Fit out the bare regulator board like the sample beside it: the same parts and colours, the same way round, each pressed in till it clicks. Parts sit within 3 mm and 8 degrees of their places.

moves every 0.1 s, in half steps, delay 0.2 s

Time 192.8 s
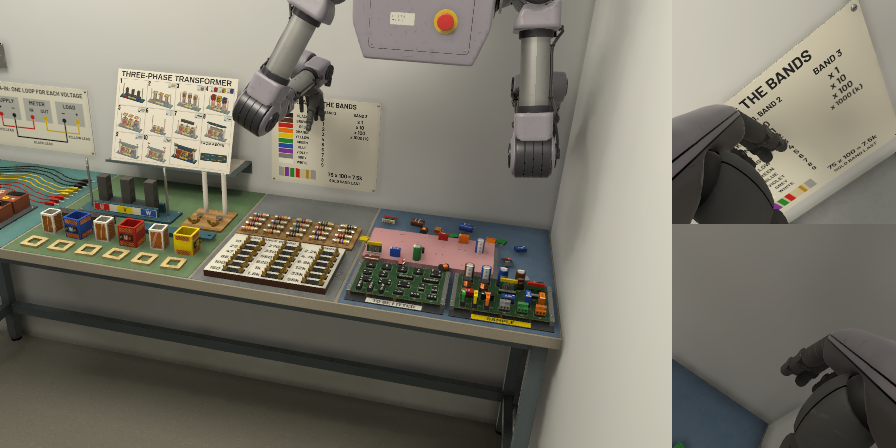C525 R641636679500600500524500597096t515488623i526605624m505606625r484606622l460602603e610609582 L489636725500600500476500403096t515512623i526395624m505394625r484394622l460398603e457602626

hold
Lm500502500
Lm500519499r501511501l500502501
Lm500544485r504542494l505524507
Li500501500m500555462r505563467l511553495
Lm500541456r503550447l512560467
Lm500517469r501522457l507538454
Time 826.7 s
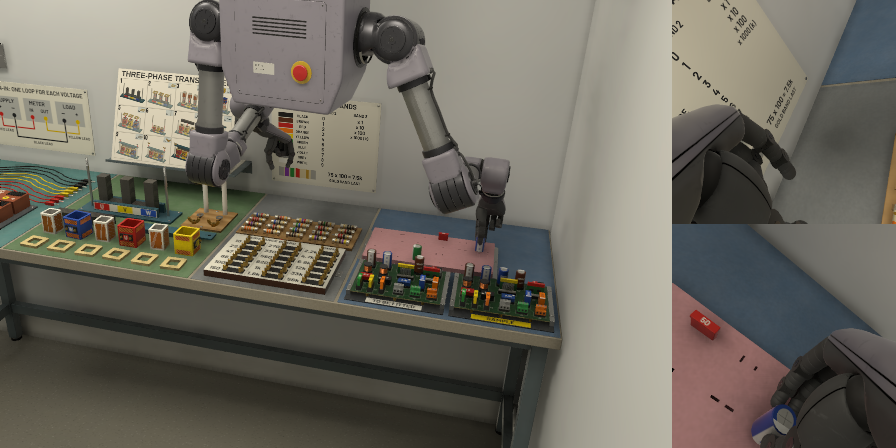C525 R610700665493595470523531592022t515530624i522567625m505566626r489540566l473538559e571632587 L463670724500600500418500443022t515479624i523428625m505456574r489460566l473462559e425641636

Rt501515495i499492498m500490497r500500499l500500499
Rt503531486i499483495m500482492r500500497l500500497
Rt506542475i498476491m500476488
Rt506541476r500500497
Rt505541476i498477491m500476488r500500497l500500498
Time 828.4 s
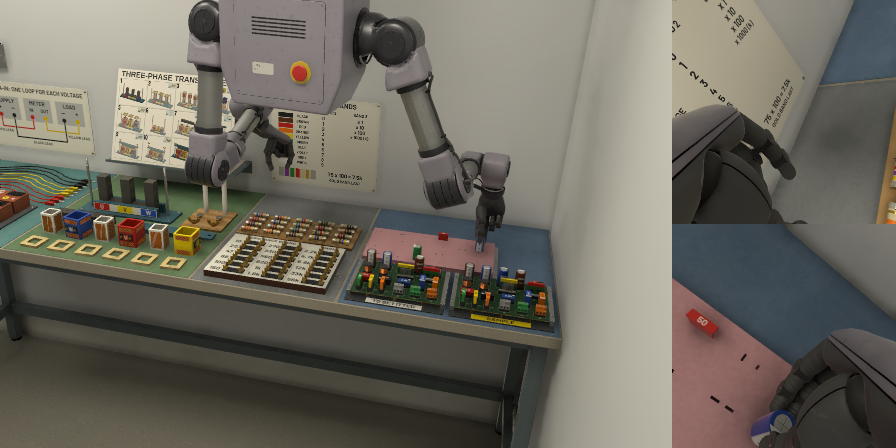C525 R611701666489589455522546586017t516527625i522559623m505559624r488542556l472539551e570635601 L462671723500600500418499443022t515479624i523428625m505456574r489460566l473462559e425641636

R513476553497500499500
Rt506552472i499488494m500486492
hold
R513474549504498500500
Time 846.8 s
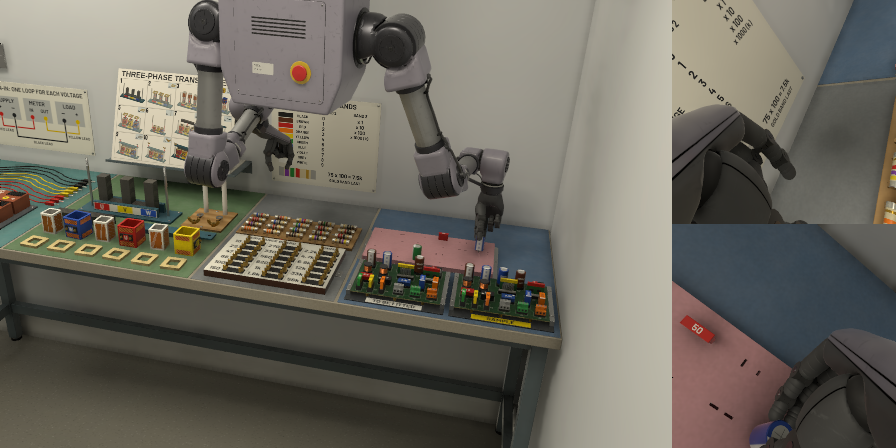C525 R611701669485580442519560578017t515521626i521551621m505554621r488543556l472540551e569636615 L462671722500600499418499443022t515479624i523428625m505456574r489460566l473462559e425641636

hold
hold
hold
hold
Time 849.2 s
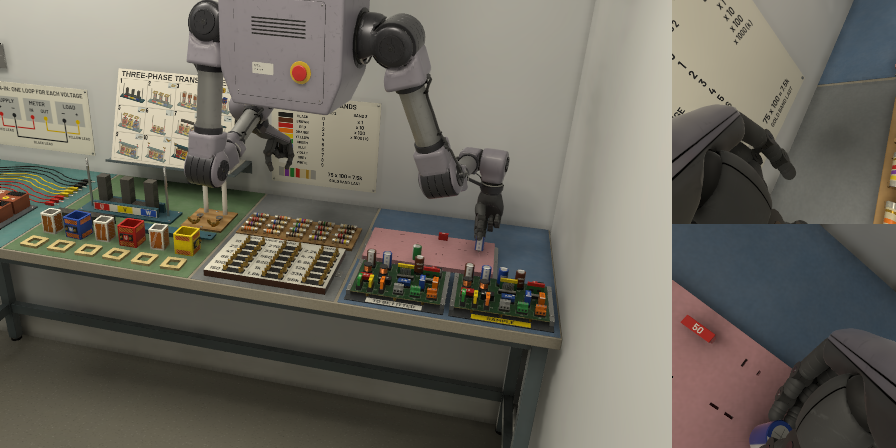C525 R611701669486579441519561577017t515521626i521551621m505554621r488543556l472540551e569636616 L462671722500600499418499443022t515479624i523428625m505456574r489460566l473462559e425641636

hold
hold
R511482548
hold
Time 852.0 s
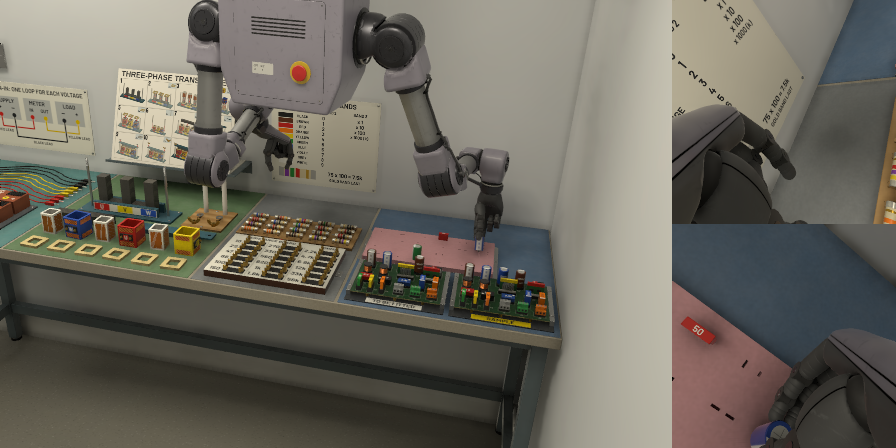C525 R610702670485578440519562576017t515520626i521551620m505553621r488543556l472540551e569635617 L462671722500600499418499443022t515479624i523428625m505456574r489460566l473462559e425641636

hold
hold
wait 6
R512482547502500499500
hold
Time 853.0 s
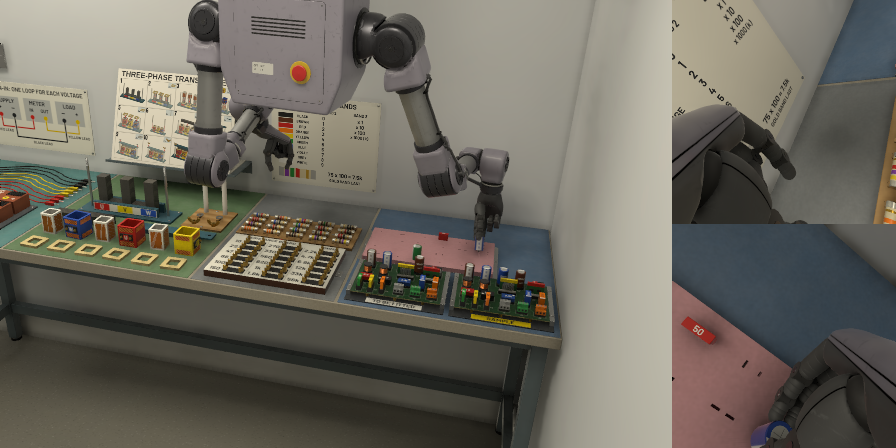C525 R610702670485578440519562576017t515520626i521551620m505553621r488543556l472540551e569635617 L462671722500600499418499443022t515479624i523428625m505456574r489460566l473462559e425641636

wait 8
R513482549
hold
hold
hold
R511482550
R511482550502500499500
hold
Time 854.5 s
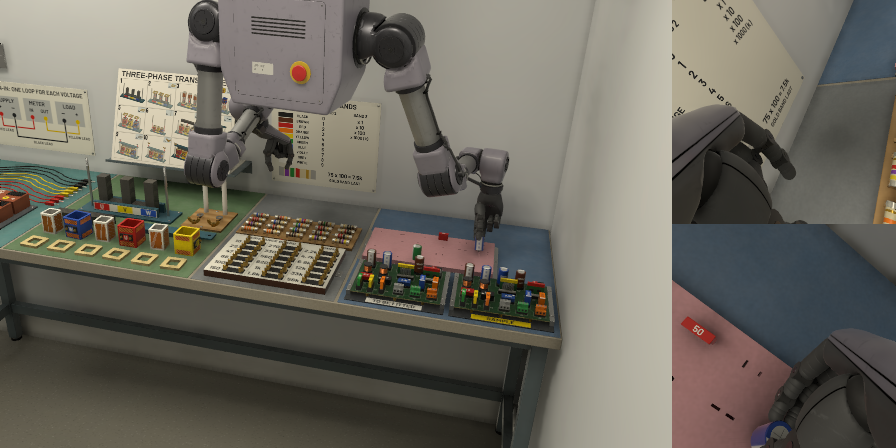C525 R610702670485578439519563576017t515520626i521550620m505553621r488543556l472540551e569635618 L462671722500600499418499443022t515479624i523428625m505456574r489460566l473462559e425641636

hold
hold
R512482552
hold
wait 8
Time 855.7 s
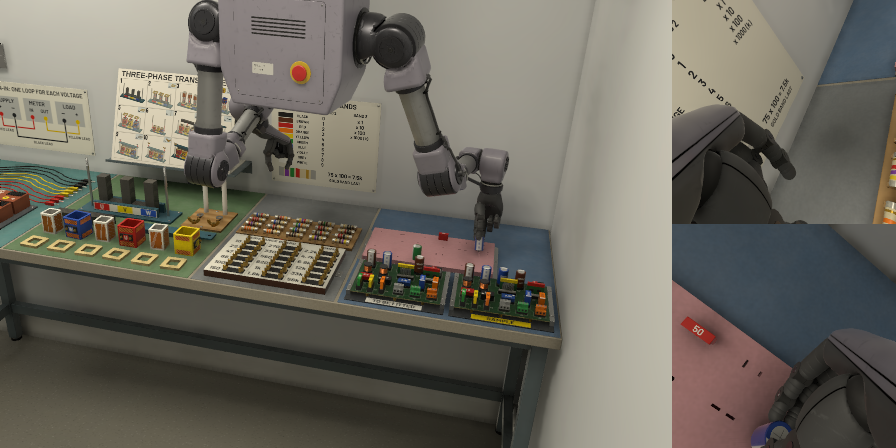C525 R610702670485577439519563575017t515520626i521550620m505553621r488543556l472540551e569635619 L462671722500600499418499443022t515479624i523428625m505456574r489460566l473462559e425641636

hold
R512484552502500499500
hold
hold
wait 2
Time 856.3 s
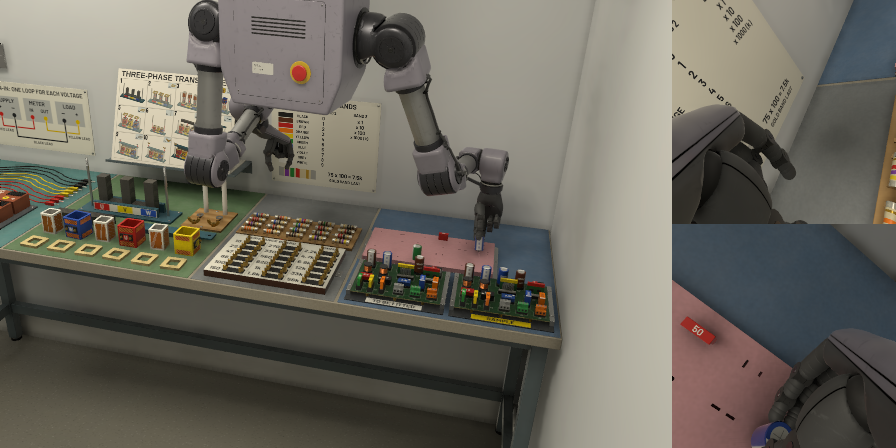C525 R610702670484577438519564574017t515520626i521550620m505553621r488543556l472540551e569635619 L462671722500600499418499443022t515479624i523428625m505456574r489460566l473462559e425641636

hold
hold
hold
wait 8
R512482552502500499500
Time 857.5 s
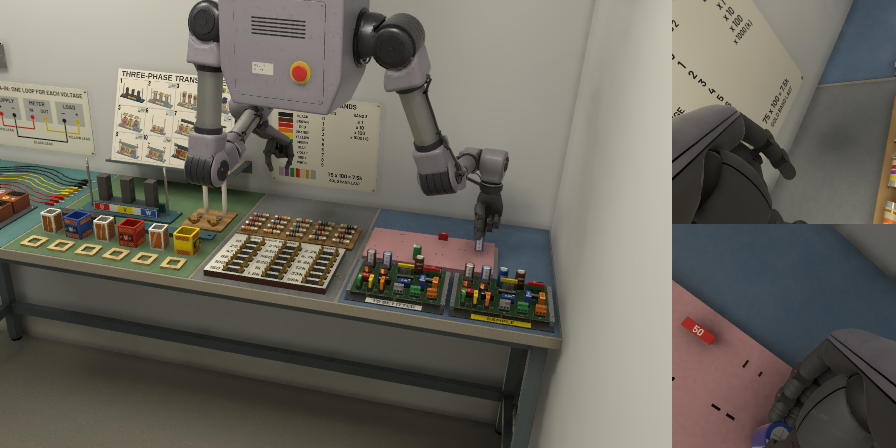C525 R610702670484577438519564574017t514519626i521550620m505553621r488543556l472540551e569635619 L462671722500600499418499443022t515479624i523428625m505456574r489460566l473462559e425641636

hold
hold
hold
hold
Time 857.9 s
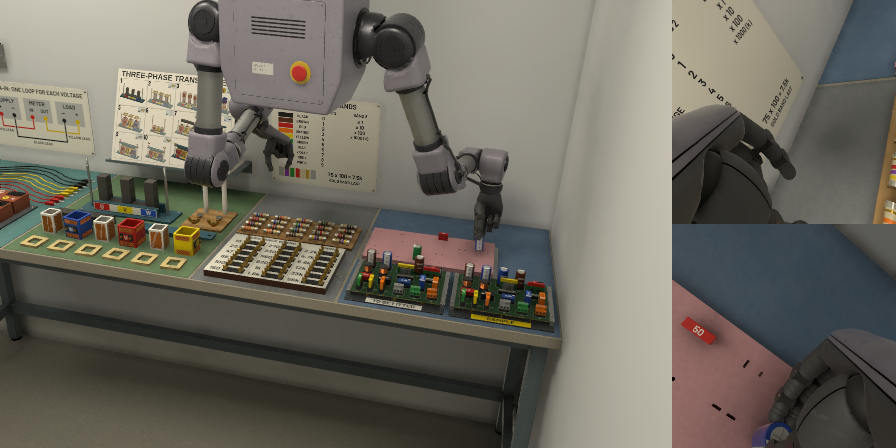C525 R610702670484576437519565574017t514519626i521550620m505553621r488543556l472540551e569635620 L462671722500600499418499443022t515479624i523428625m505456574r489460566l473462559e425641636

hold
hold
hold
hold
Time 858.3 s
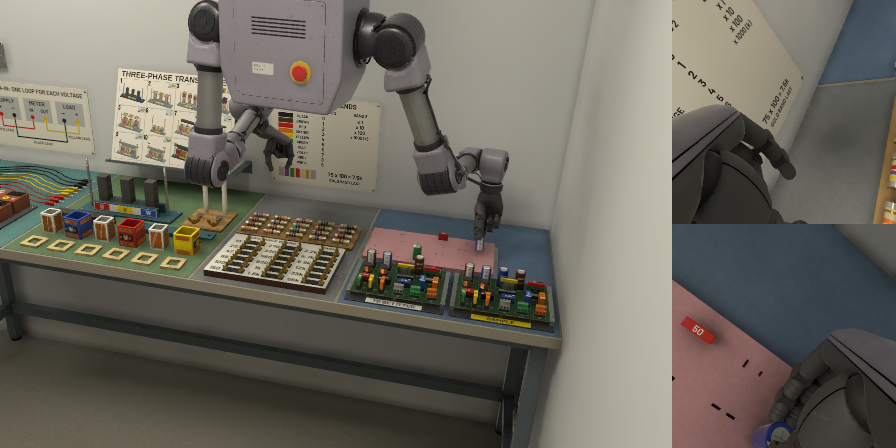C525 R610702670484576437519565574017t512519626i521549620m505553621r488543556l472540551e569635620 L462671722500600499418499443022t515479624i523428625m505456574r489460566l473462559e425641636

hold
hold
hold
hold
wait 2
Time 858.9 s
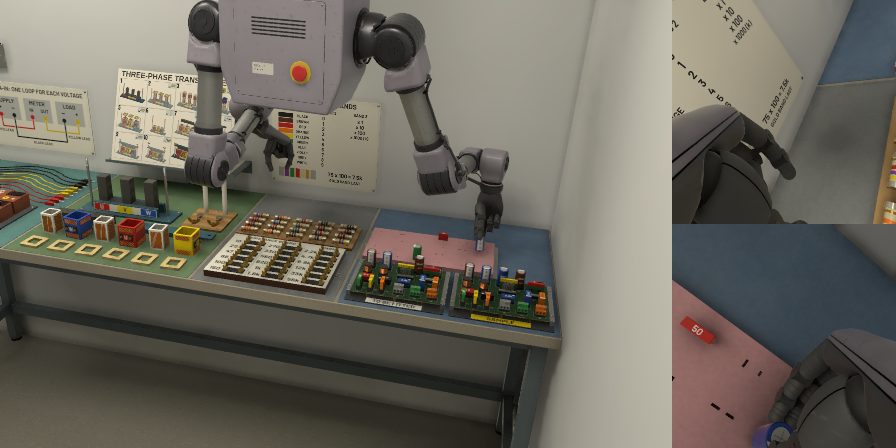C525 R610702670484576437519565574017t512519626i521549620m505553621r488543556l472540551e569635620 L462671722500600499418499443022t515479624i523428625m505456574r489460566l473462559e425641636

R509482551502498499500
hold
hold
hold
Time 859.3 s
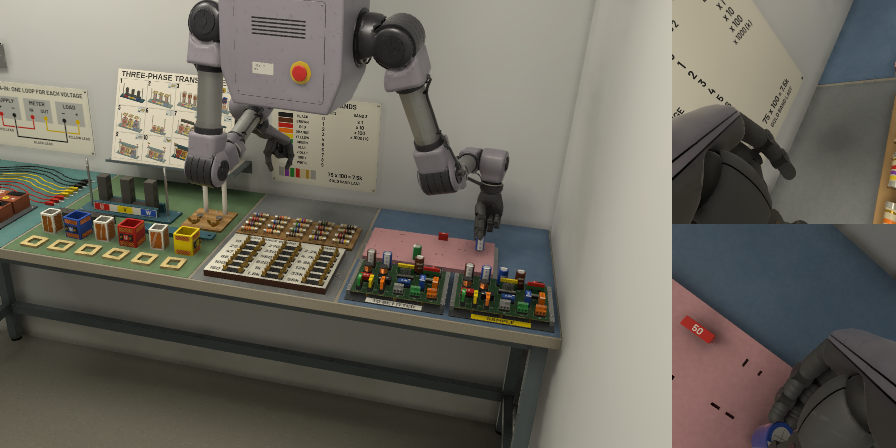C525 R611702670485576437518565574017t512520626i521550620m505553621r488543556l472540551e569635620 L462671722500600499418499443022t515479624i523428625m505456574r489460566l473462559e425641636

hold
R509484549t510557472
hold
hold
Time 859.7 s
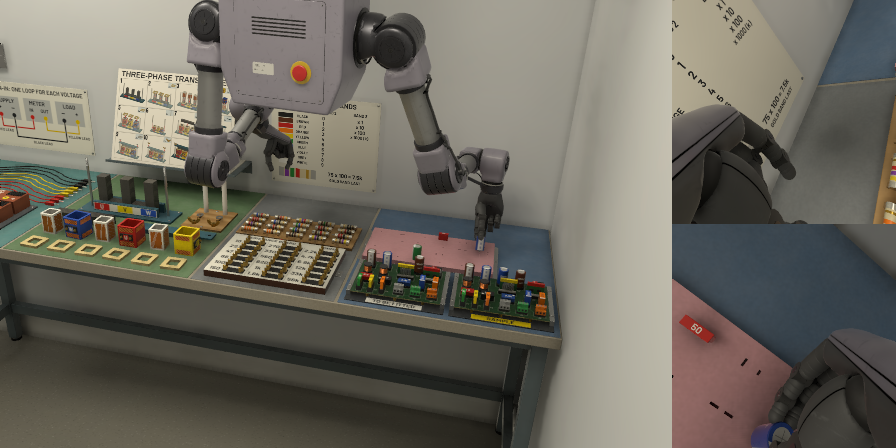C525 R611702670485576437518565574017t511520625i521550620m505554621r488543556l472540551e569635620 L462671722500600499418499443022t515479624i523428625m505456574r489460566l473462559e425641636

hold
hold
hold
hold
R506484548502500499500
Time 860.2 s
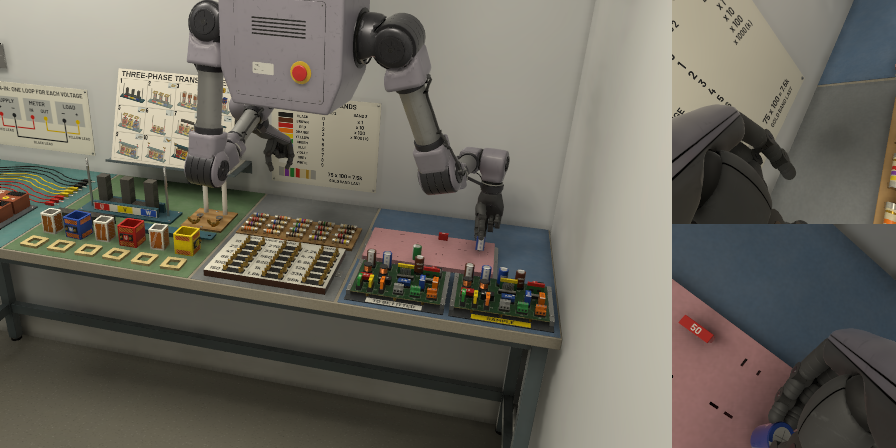C525 R611702670485576437518565574017t511520625i521550620m505554621r488543556l472540551e569635620 L462671722500600499418499443022t515479624i523428625m505456574r489460566l473462559e425641636

hold
R507484545
Rt510545477i499483492m500478488
R497504488496500502500m500476487
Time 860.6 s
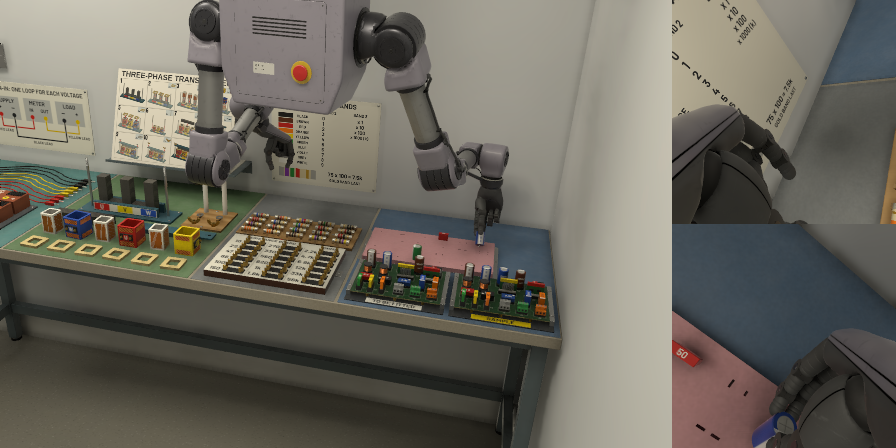C525 R612699677485578439518563575015t510530624i522559623m505563624r488543556l472540551e569635623 L463670725500600500418500443022t515479624i523428625m505456574r489460566l473462559e425641636

Ri498481491
hold
hold
hold
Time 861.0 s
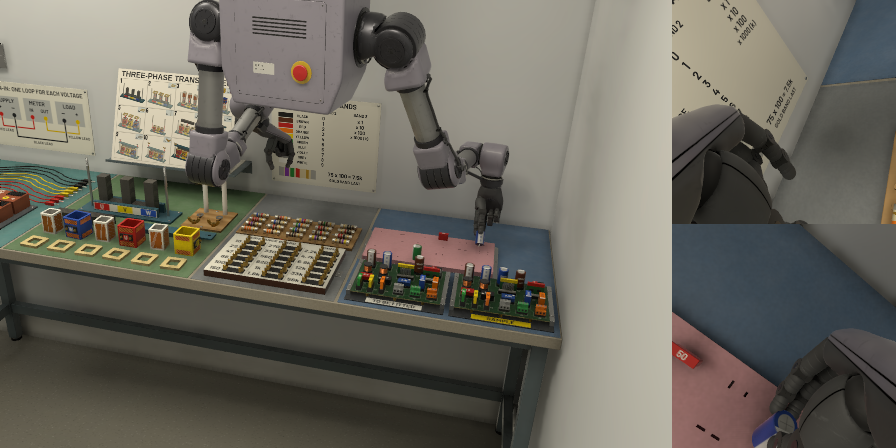C525 R612699676484576437518565574015t510531624i522559623m505563625r488543556l472540551e569634625 L463670724500600500418500443022t515479624i523428625m505456574r489460566l473462559e425641636

hold
hold
Rt511543478i498481491m500476486
hold
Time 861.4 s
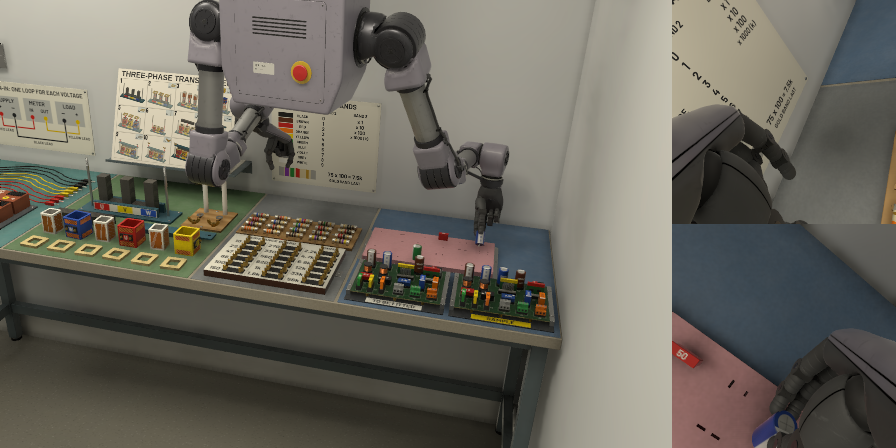C525 R612700676484576437518565574015t510531624i522559623m505563624r488543556l472540551e569634625 L463670724500600500418500443022t515479624i523428625m505456574r489460566l473462559e425641636

hold
hold
hold
hold
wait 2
